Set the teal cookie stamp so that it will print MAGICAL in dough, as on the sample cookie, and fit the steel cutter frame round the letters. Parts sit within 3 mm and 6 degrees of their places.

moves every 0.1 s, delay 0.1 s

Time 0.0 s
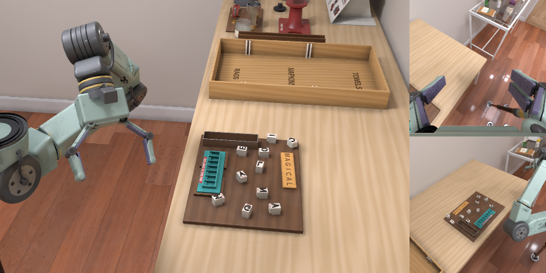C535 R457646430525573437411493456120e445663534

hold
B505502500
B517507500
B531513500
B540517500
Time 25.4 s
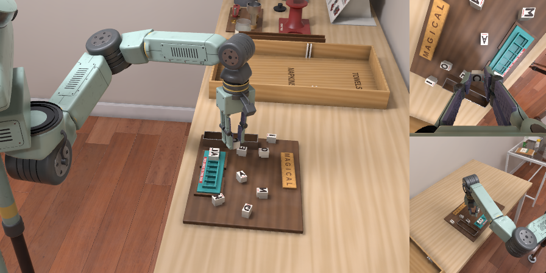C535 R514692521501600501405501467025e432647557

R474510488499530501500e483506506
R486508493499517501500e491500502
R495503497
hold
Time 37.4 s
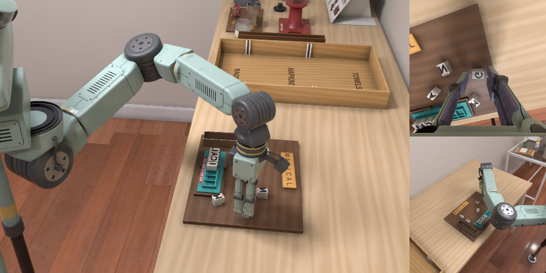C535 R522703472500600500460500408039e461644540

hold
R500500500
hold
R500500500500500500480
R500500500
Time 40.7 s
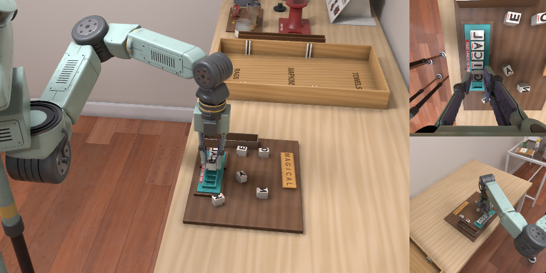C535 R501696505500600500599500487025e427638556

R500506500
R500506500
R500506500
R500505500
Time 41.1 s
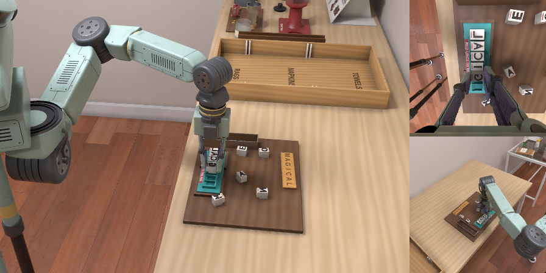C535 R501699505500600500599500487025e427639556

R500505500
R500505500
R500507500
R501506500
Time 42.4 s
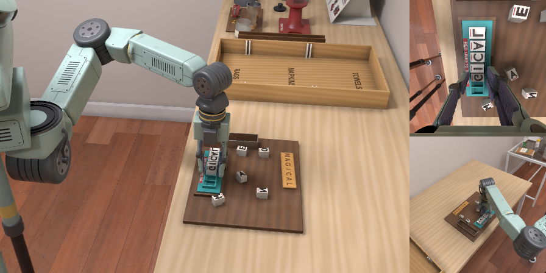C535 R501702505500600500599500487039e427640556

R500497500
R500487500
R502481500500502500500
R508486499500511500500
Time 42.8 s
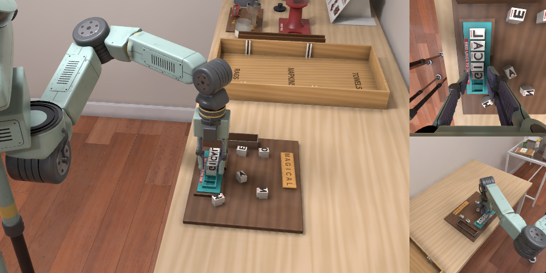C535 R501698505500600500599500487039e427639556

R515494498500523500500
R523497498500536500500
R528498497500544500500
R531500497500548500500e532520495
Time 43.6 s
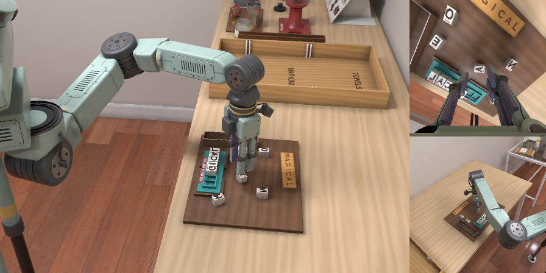C535 R520698503499600499541500409039e445649552

hold
hold
R499507500500498500500
R499514500500496500500
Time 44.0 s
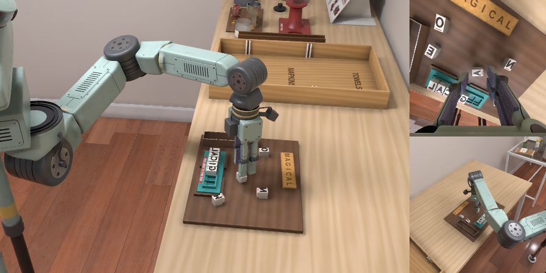C535 R521698503500600500538500407039e446650552

R500516500
R500512500
R500507500
hold
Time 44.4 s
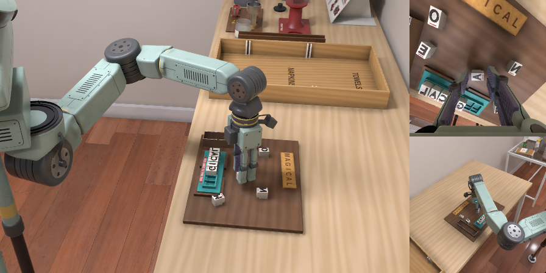C535 R521704503500600500541500409039e446652553

hold
hold
R500500500500500500480
hold
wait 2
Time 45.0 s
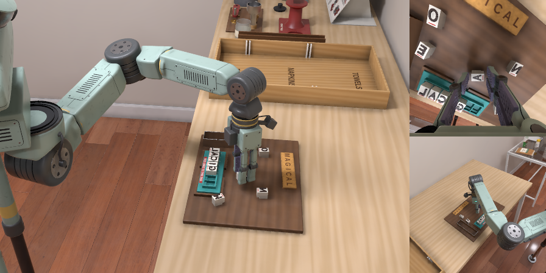C535 R521704503500600500541500409031e446652553

hold
hold
R500492500500500500492
R500477500
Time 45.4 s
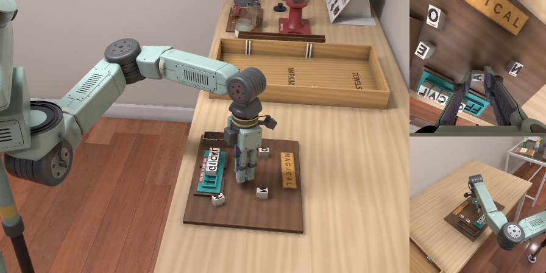C535 R521704503500600500541500409026e446652553

R498469500500505500500
R495474499500515500500
R491484499501527500500
R487493498501538500500e494501503
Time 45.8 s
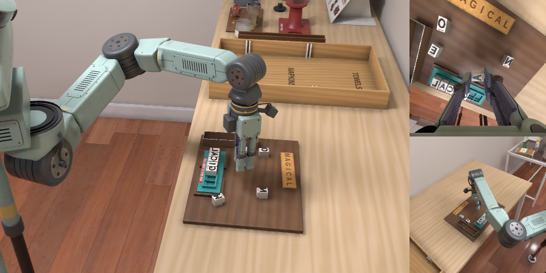C535 R519693503500600500527500404025e445648552

R485497498500546500500e491497503
R484499497500549501500e490501505
R484499497500548501500e490501505
R484500498500548501500e489498504
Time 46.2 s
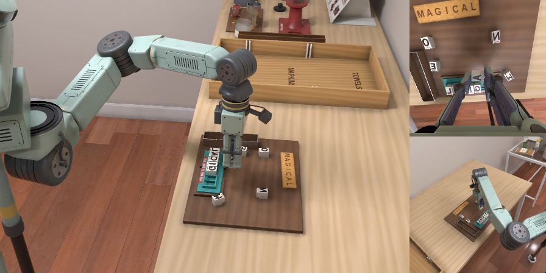C535 R513692502500600500463500407025e441648554

R484500498500549500500e489501505
R484501497500549500500e488498504
R484502497500549501500e489499504
R483502498500549501500e491504504
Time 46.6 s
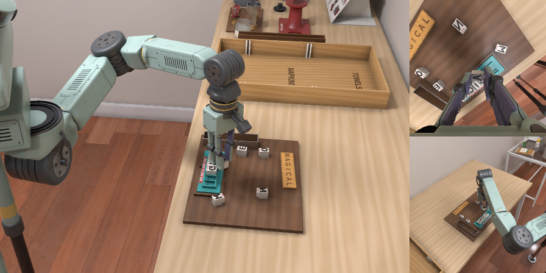C535 R506692501500600501412501453025e436647556

R485503498499544500500e488500504
R489507498500535500500e490498503
R493506499500522501500
R497504499500510501500
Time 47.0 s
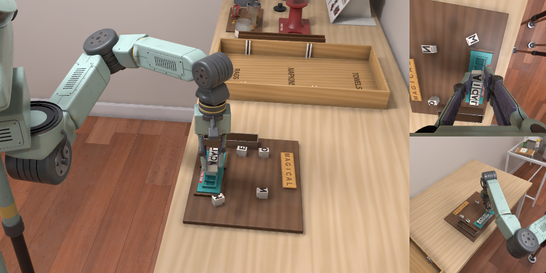C535 R501694500500600500400500508025e432648557

hold
hold
hold
R501501500
R501504500
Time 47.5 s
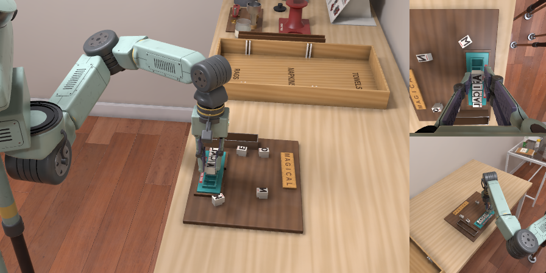C535 R500695500500600500401500513025e432648557

R500506500
R500506500
R500505500
R500506499
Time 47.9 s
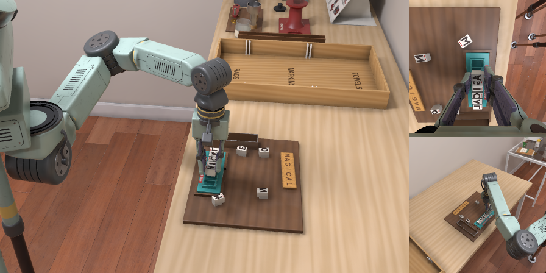C535 R501697500500600500401500513025e432649558

R500506499
R500506500
R500505500
R500505500
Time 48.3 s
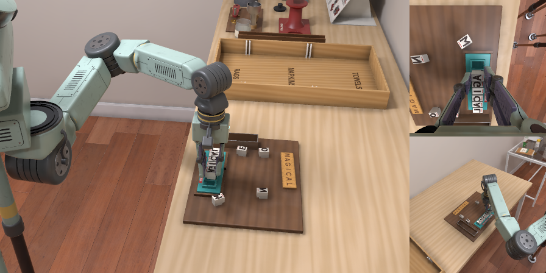C535 R501699500500600500401500513025e433650558

R500505500
R500505500
R499504500
hold
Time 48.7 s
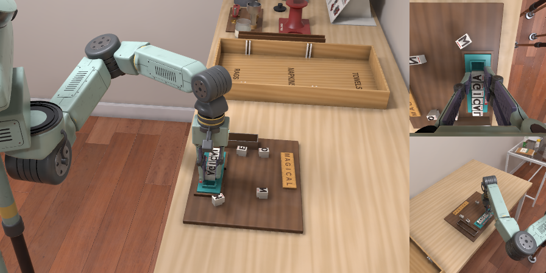C535 R501701500500600500401500513025e433651558

hold
hold
R500500500
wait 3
R500500500500500500513
hold
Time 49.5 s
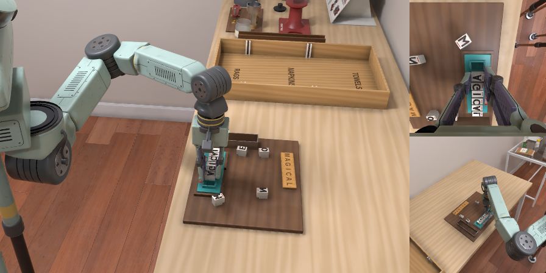C535 R500701500500600500401500513025e433651558

hold
hold
R500497500
R500488500
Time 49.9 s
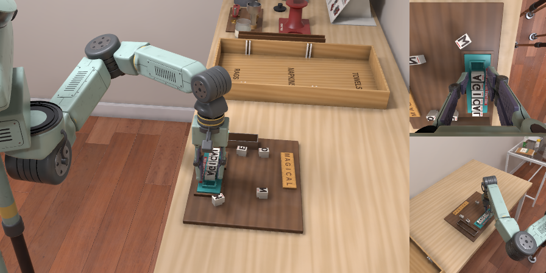C535 R500701500500600500401500513039e433651558

R500482498500497500500
R503485490500491500500
R505493480500483500500
R509498468500473500500
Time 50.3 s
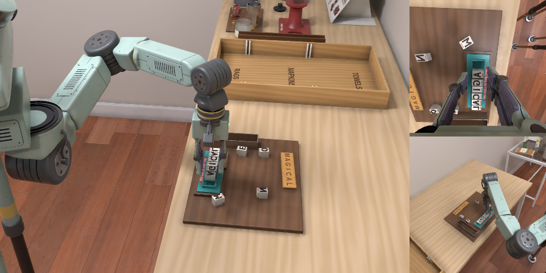C535 R501696498500600500400500507039e433648557

R510501463500468500500
R509506468500472500500
R506509478500481499500
R503506489499490499500
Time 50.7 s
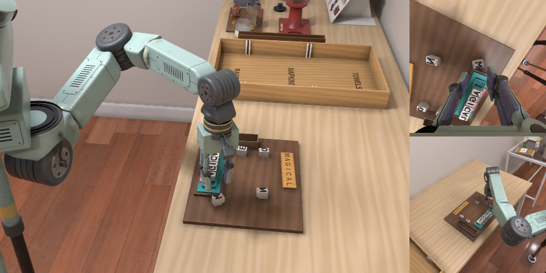C535 R505697484499600501406500465039e445640550

R501502497
hold
hold
hold
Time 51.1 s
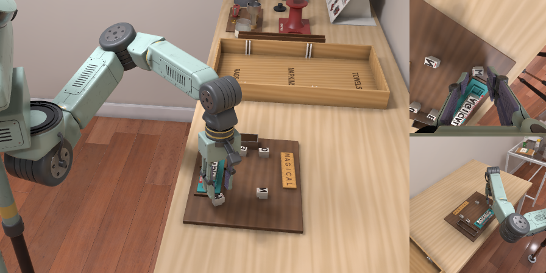C535 R505698482500600500409500460039e445640550

R500507500
R499514499
R499516499
R500513500
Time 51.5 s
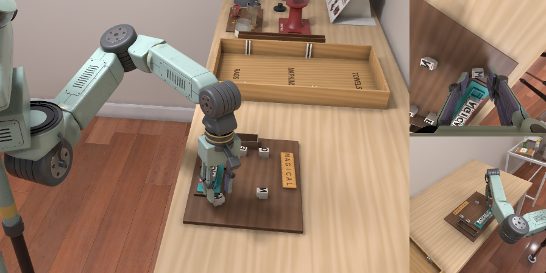C535 R505702482500600500409500460039e445642550

R500508500
hold
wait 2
R500500500500500500480
hold
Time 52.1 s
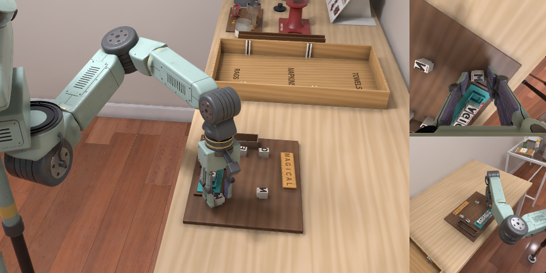C535 R505704482500600500408500460039e445643550

hold
hold
hold
hold
hold
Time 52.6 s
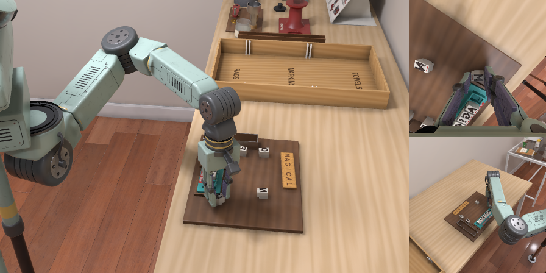C535 R505704482500600500408500460026e446643550

hold
R500491500
R500476500500500500492
R500470501500494500500
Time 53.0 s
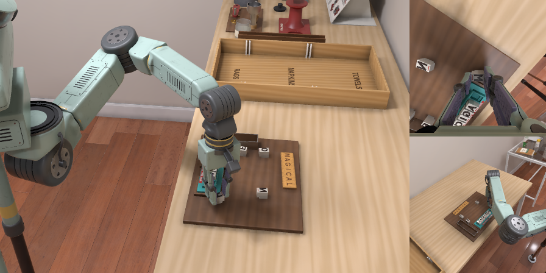C535 R505700482500600500408500460026e445641550

R499475503500484501500e498495499
R498485505500472501500e498500501
R497493507500459500500e493496502
R497498508501452500500e492499504
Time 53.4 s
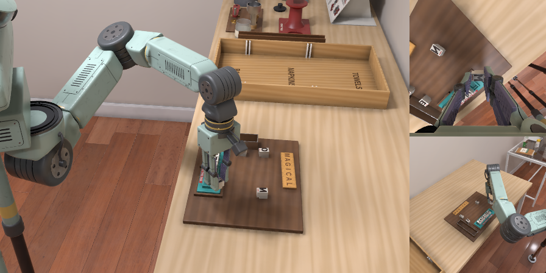C535 R504693484500600500430500429025e443639550

R496499509500449500500e490497503
R497500509500450500500e492502504
R496499509500449500500e491500504
R497500509500449500500e492500504
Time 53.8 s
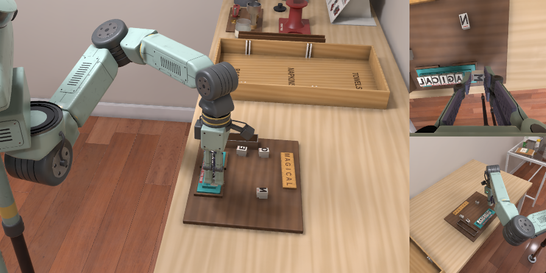C535 R503692487500600500495500400025e439639552

R497500509500448500500e492500504
R497501509500448500500e491497502
R496501509500449500500e492502503
R496501509500448500500e491498502
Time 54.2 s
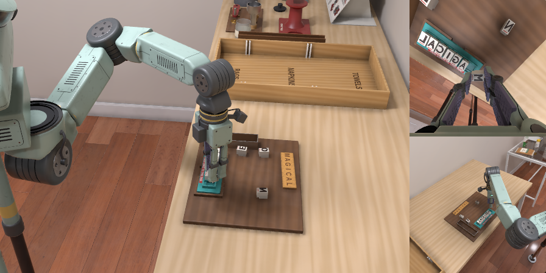C535 R501692491500600500565500424025e436639553

R497501509500449500500e493503504
R497503508500453500500e494502503
R497506506500463500500e494500502
R498506504500477500500
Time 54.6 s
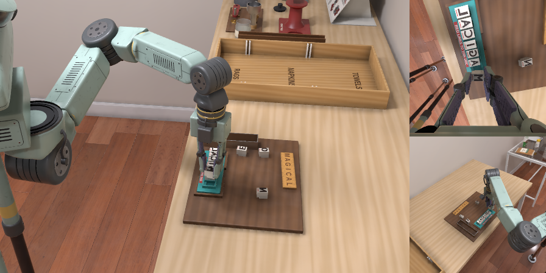C535 R500694495500600500598500479025e432639554

R499503501500490500500
R500501501
hold
hold
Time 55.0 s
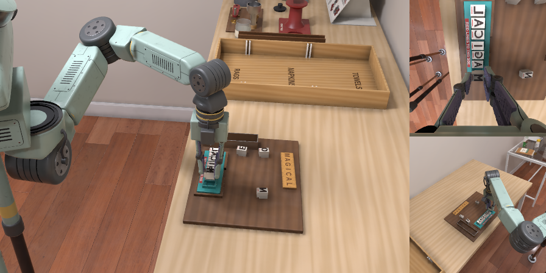C535 R500695495500600500599500487025e432638554

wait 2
R500503500
R500505500
R500506499
R500506499
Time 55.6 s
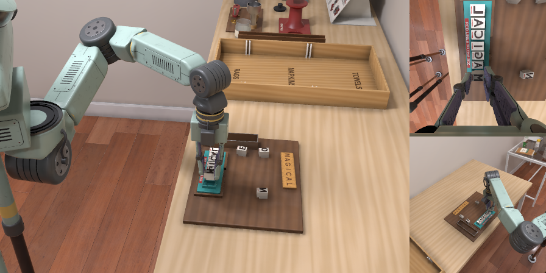C535 R500696495500600500599500487025e432639554

R500506500
R500506501
R500505500
R500505500
